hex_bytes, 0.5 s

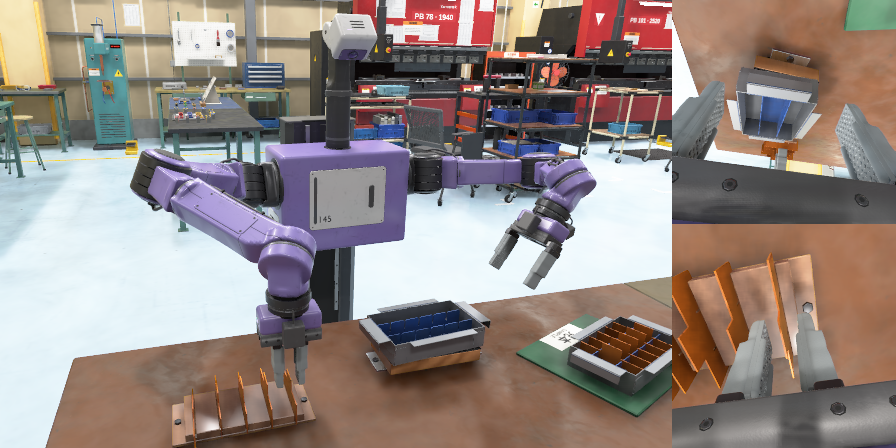R -67 501 713, 0 100 0, 96 0 29, 24. L 362 414 947, -50 84 -21, 37 -1 -93, 94. Base. Camera 560, 1 32 95, 100 -2 0

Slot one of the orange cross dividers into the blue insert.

80780381980E7EF801FFD800800800800800800000800800800
